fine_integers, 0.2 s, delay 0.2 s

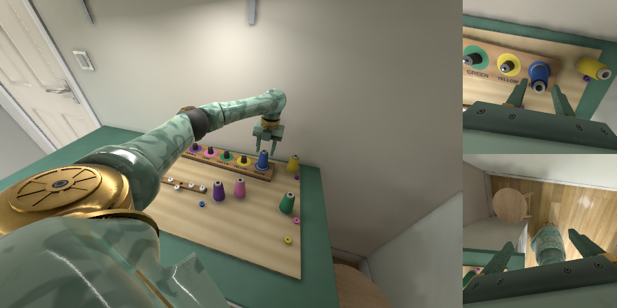R 388 -326 220, -1 0 -100, -65 -76 1, 110. L 603 369 126, -1 0 -100, 44 -90 -1, 49. Base. Head 48 39. Camera 139 64 545, 52 58 -63, 74 -67 0
38817,-32600,21972,29440,-10817,-60,11000,60338,36884,12596,-30575,-7035,114,4878,0,0,0,8387,6832

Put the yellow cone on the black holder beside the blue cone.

38806,-32623,21973,29444,-10818,-60,11000,64746,32499,15809,-30339,-6985,-1685,4878,6,0,-3,8367,6836
